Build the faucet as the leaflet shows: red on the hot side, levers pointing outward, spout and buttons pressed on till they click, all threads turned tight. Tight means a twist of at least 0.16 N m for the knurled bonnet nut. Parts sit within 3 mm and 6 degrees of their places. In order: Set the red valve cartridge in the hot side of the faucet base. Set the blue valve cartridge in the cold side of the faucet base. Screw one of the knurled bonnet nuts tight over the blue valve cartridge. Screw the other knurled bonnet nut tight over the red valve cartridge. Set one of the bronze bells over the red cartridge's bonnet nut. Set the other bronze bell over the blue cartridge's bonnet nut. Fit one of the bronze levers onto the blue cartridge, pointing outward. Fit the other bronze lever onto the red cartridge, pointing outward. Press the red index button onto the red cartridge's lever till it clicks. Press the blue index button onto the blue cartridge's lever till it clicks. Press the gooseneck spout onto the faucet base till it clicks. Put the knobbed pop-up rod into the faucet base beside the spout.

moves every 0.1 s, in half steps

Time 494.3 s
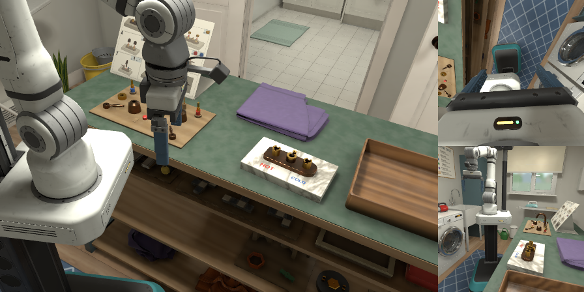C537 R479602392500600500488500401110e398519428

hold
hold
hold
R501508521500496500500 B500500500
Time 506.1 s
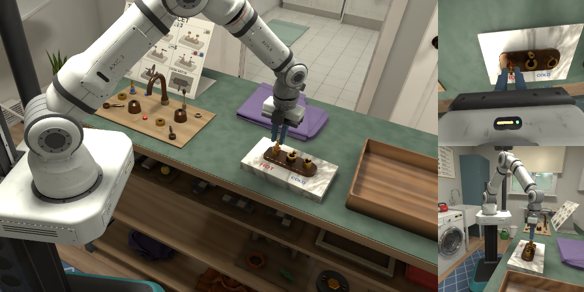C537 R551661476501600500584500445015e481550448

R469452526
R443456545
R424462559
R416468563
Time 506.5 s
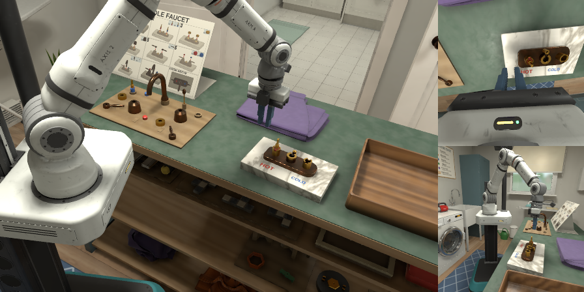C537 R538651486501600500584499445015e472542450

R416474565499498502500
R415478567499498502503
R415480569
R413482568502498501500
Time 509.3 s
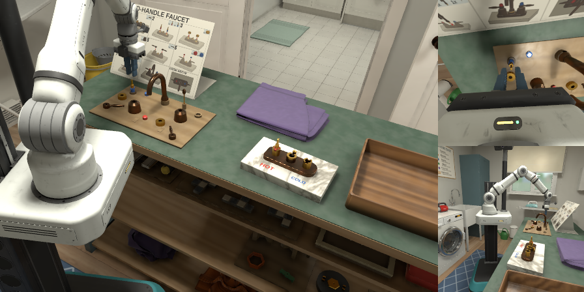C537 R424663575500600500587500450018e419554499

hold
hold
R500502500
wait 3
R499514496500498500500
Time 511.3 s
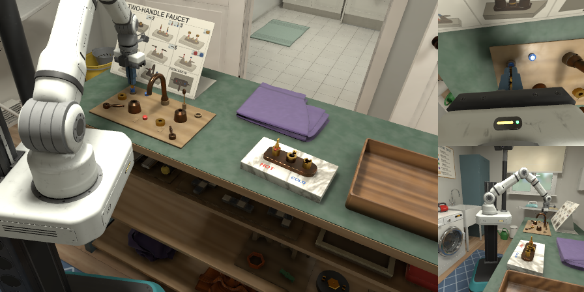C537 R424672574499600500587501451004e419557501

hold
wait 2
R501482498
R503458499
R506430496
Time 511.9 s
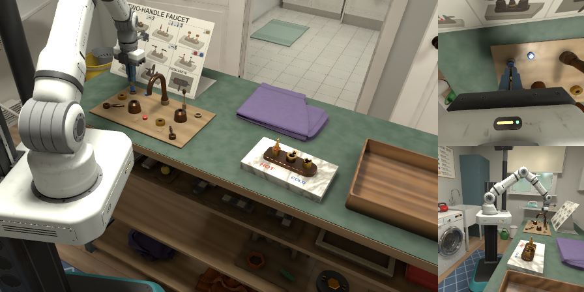C537 R424669574499600500587501451004e419555500

R513414492
R525406483
R536408474
R548416463498502499500
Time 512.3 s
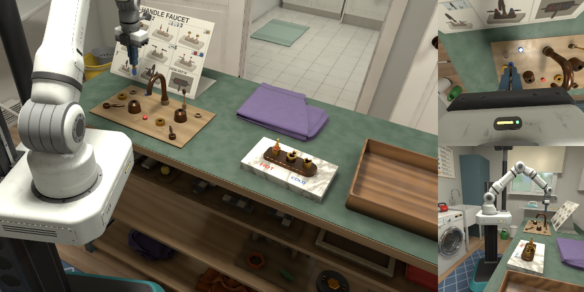C537 R429648570499600501587501451004e421545490

R558428456
R567440450
R572448446
R578458441501502498500
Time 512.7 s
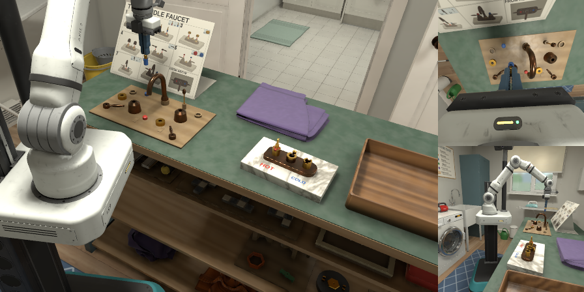C537 R443634559499600500587501451004e426536478

R581466438
R583474439
R584482437
R584488437498502499500
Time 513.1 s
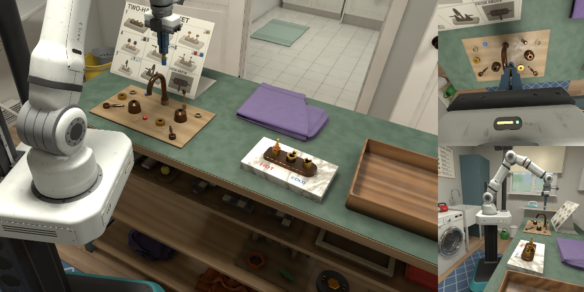C537 R461627546500600501587501450004e431530467

R585492437
R585496437
R586500435
R584502435
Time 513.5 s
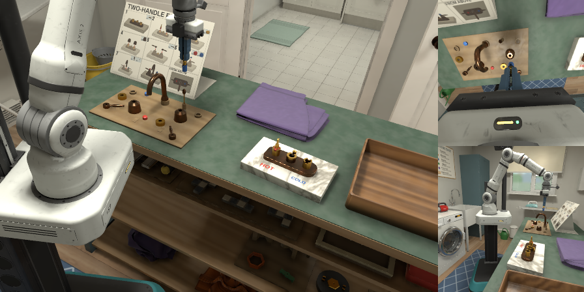C537 R480626532500600501586501449004e437528460

R586504435
R586508435498502499500
R584512435
R584514435
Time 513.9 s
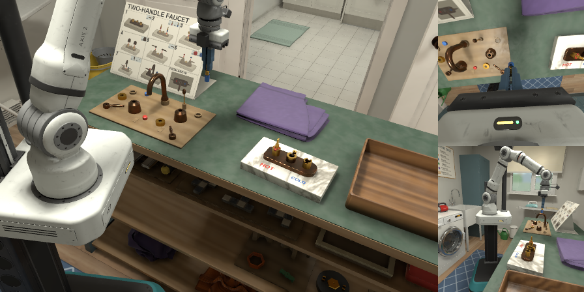C537 R498627518499600500586501448004e443529456

R584514437
R585518437501502498500
R585520437
R584520435
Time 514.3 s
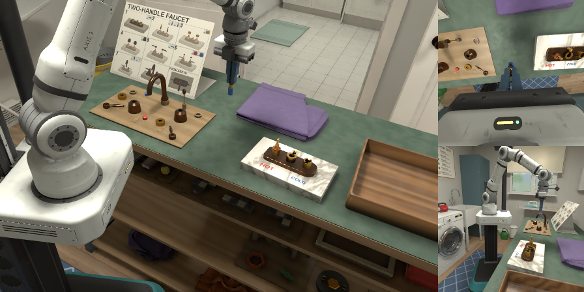C537 R517630504500600501585501448004e452531452

R582522436
R584524437498502499500
R584528437
R581530438
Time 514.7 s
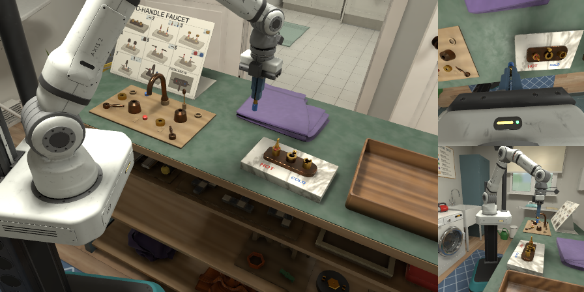C537 R535635490499600500585501447004e463536450

R581530438
R581530438501502498500
R581534438
R579538439
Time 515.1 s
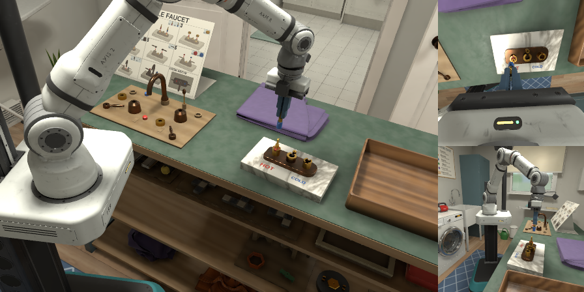C537 R553642477500600501584501446004e476543446

R578540441
R575542444
R567544450
R547540465
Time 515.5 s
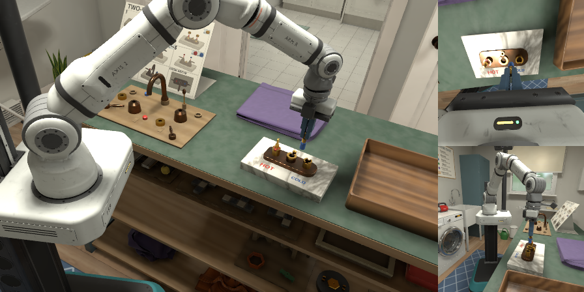C537 R569650464500600501584501446004e488554442

R526532479498502499500
R509518490
R503506497
hold
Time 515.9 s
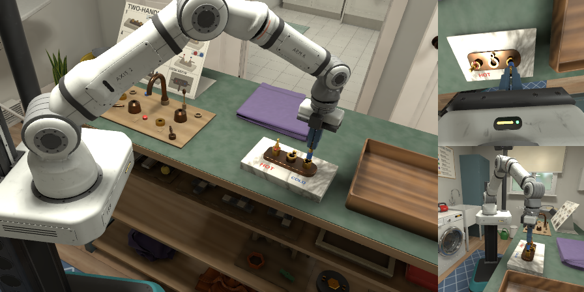C537 R573655461500600500584500446004e491558441

R500502500
hold
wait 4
R497510501502500501500
R497520501
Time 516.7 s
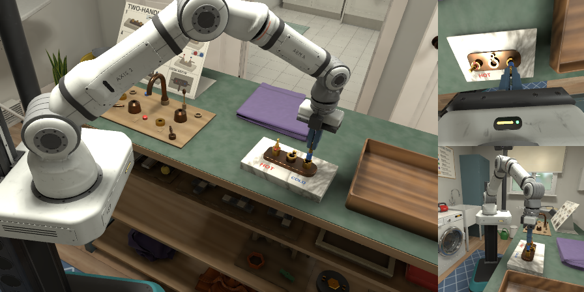C537 R573655462500600500584500446004e492559441

R500522500
R500518500
R500520500
R499524502
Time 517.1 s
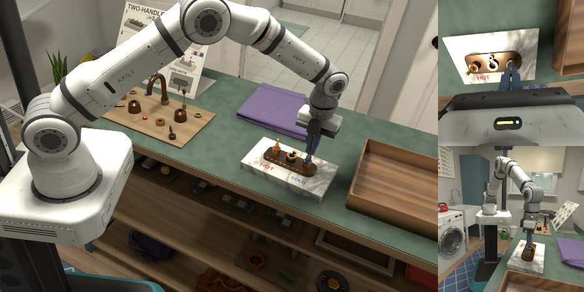C537 R573660462500600501584501446004e493560441

R499524502
R498522499
R498514499
hold
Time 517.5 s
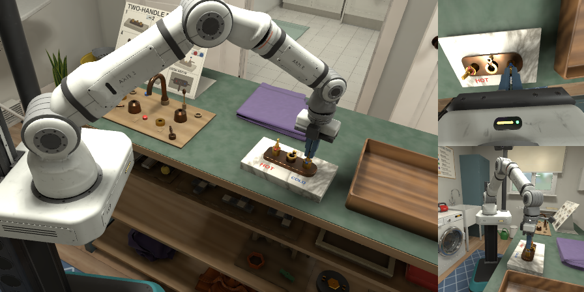C537 R572663462500600501584501446004e494562442

R500504500
hold
R500504500501500498511
hold
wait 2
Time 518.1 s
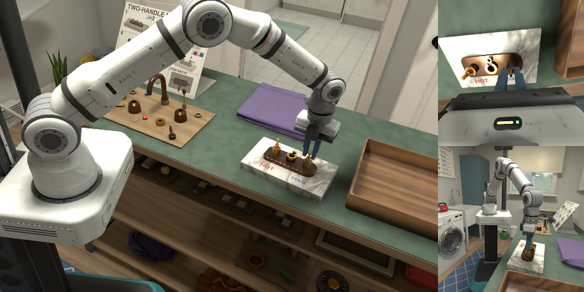C537 R572664462500600501584500446015e494562442

hold
hold
R497482501
R492462504500498500500
R465458518500492500500
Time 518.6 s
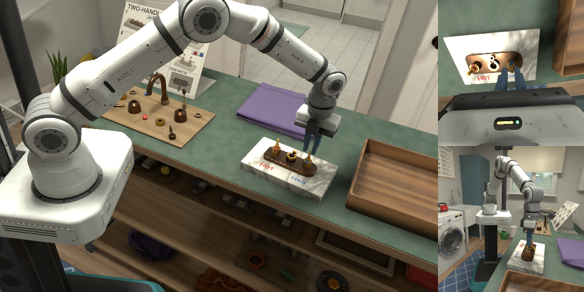C537 R571658462501600501585500447015e492559441

R432470535499488502500
R411480547499486502500
R404488549500484500530
R402496548500484500500
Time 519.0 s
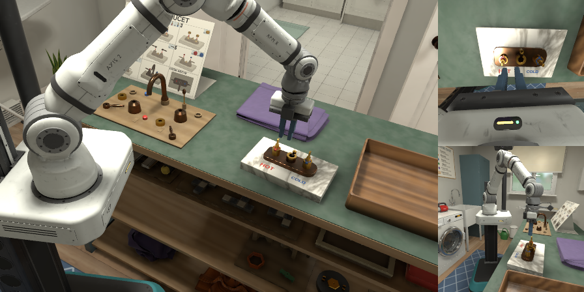C537 R552654472500600501590500457015e481548445

R404500551500484500500
R403502553499484502500
R402504550501484503500
R402506550501484503500
